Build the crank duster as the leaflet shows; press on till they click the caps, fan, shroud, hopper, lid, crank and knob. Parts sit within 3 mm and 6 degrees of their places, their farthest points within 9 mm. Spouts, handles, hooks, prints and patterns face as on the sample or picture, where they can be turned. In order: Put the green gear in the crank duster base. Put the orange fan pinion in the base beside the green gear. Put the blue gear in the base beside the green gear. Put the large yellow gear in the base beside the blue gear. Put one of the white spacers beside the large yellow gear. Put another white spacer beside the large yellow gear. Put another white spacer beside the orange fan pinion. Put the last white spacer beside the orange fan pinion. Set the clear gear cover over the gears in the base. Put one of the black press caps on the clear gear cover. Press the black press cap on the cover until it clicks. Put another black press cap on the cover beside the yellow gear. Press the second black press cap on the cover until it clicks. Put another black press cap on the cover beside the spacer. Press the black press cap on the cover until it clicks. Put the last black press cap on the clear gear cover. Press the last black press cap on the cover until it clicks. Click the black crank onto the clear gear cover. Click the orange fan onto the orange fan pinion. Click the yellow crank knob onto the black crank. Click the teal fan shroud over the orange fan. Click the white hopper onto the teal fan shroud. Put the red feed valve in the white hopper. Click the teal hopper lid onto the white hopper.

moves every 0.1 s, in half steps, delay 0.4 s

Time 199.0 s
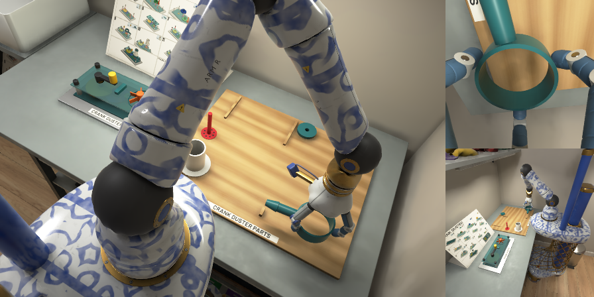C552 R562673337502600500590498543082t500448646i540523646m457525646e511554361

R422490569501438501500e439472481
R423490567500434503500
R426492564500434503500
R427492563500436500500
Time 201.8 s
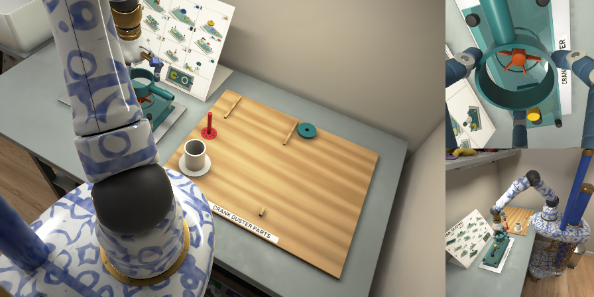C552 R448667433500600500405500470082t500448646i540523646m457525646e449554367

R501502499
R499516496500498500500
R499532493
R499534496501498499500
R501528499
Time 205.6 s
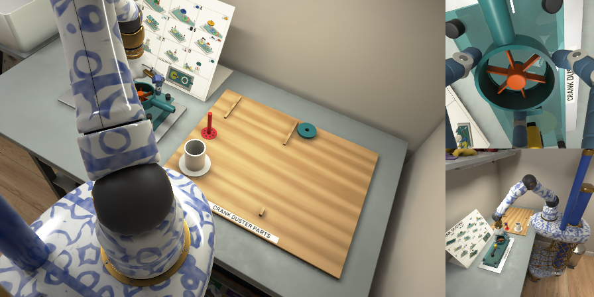C552 R448679432499600500405499468085t500447646i541524646m456526646e450560373

R550456442500528500500
R560472433500540500500
R564484426497550500500
R567494423497556500500e514468463
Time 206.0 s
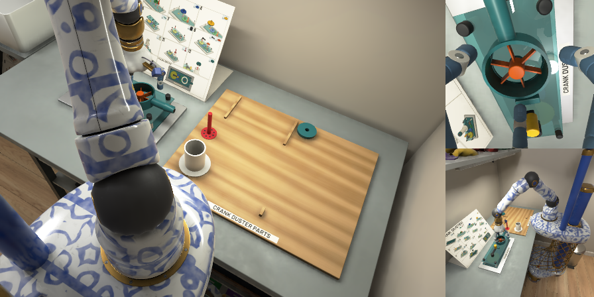C552 R450670430499600501404500471097t500442646i548528646m452528646e450554368

R567500426499558499500
R567502426499558499500
R567504423500556500500
R566504424500554500500
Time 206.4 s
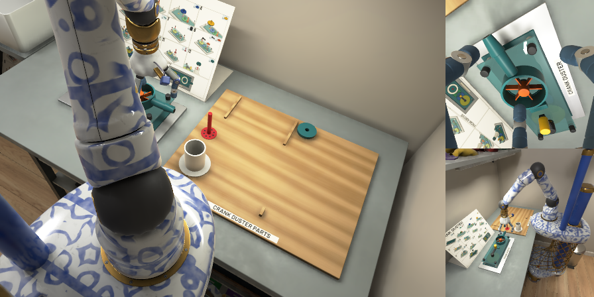C552 R462663416499600501400499499096t500444647i548528646m452528646e456543357

R563506427497546500500
R560510433497540500500e520492489
R544520451499524499500
R524524471499510499500
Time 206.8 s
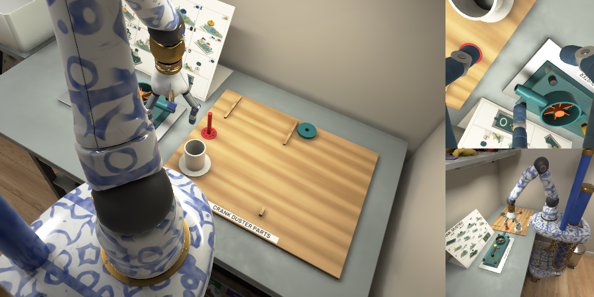C552 R478664399499600502409499542096t500444647i548528646m452528646e460537350

R513518487
R504506496
hold
hold
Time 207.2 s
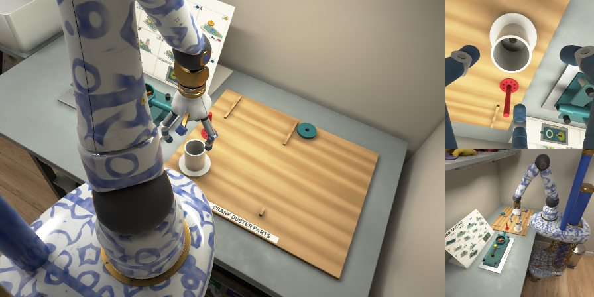C552 R490666386499600502425498566096t500444647i548528646m452528646e466535348

Rt500503500i497498500m503498500
R500502503t500505500i495497500m505497500
hold
Rt500503500i495497500m505497500
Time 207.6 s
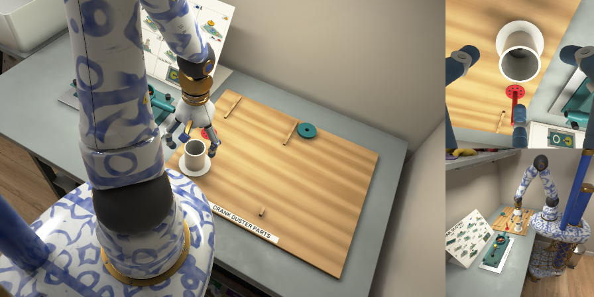C552 R492668384500600501426499567096t500444647i548528646m452528646e467536349

Rt500504500i495497500m504497500
R500502500t500504500i495497500m504497500
R500512500499502501500t500504500i496498500m504498500
R500524500t500505500i496498500m505498500
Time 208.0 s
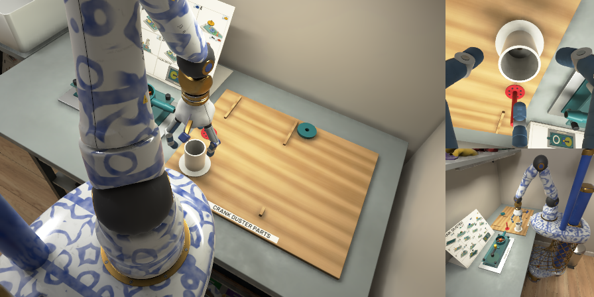C552 R492669384500600501426499567086t500448647i544525646m456525646e467536350

R500532500500500500500t500505500i496498500m505498500
R500536500t500505500i496498500m504498500
R500532500t500505500i496498500m504497500
R500526500t500505500i496498500m504497500
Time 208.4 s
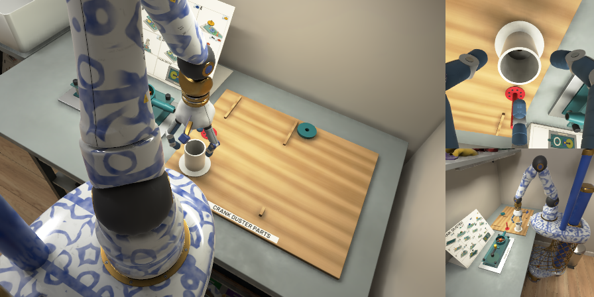C552 R492671384499600500426499568075t500453647i539522646m461522646e467537351

R500516500t500505500i496498500m504497500
R500508500t500506500i496497500m504498500
R500504500t500506500i496497500m504498500
Rt500506500i496498500m504498500
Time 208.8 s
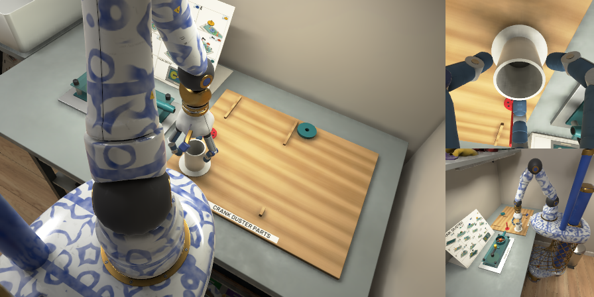C552 R492678384500600500426500568064t500459647i535520646m465520647e470541357

Rt500500499i499500500m504498500
Rt500502499i498499499m502499499
Rt500506498i494496498m506497498
Rt500510498i490493497m509494497
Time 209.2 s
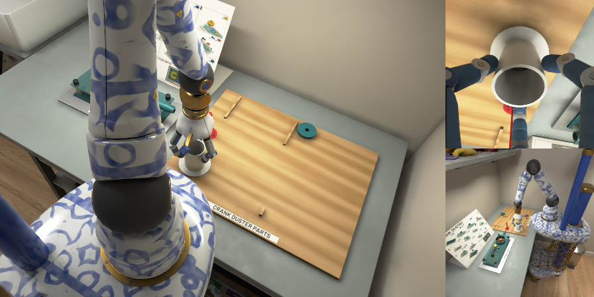C552 R492680384500600500426499568053t500466647i530518646m470517647e471542360

R500496500m509494497
R499484501m509494497
R496466504
R487446515
R476432529e454476453
R461434546
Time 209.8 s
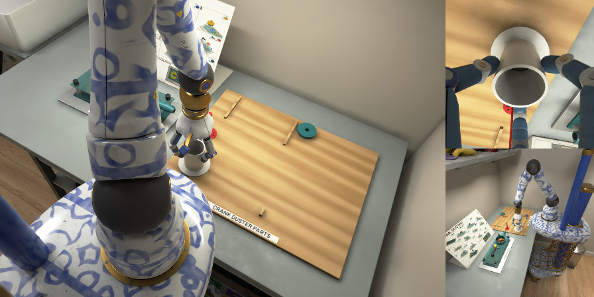C552 R492680384500600501426499568051t500467647i529517646m472517646e471542359

R450442558
R444454566
R440464570
R437472573
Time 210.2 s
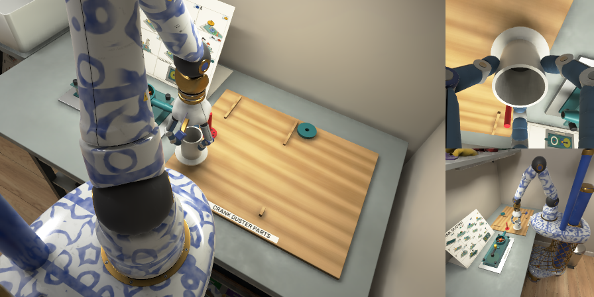C552 R489669388499600501426499568050t500467647i529517646m472517646e464537351

R437476576
R437480576e462526524
R437482573
R436482574
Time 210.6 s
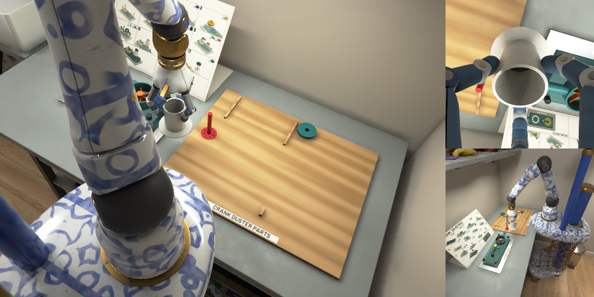C552 R476658401500600500426500567050t500467647i529517646m472517646e457537348

R439484572
R447500563
R459516549
R476530529
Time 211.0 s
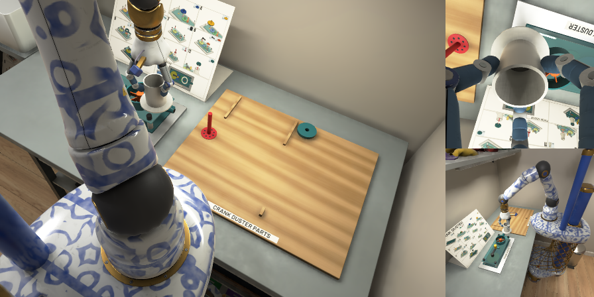C552 R462653418500600500426500567050t500467647i529517646m472517646e448543353

R493536510e487520515
R500524500
R500508500
hold
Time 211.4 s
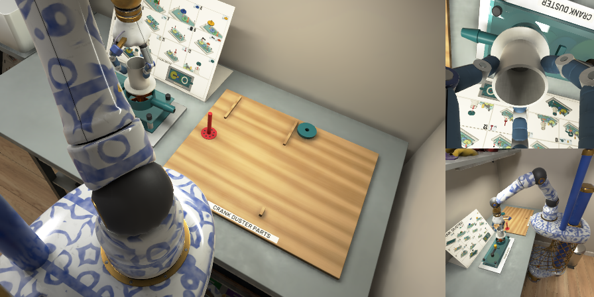C552 R449653432500600500426500567050t500467647i529517646m472517646e443551361

hold
R501506499
R503516497499500499500
R503516497
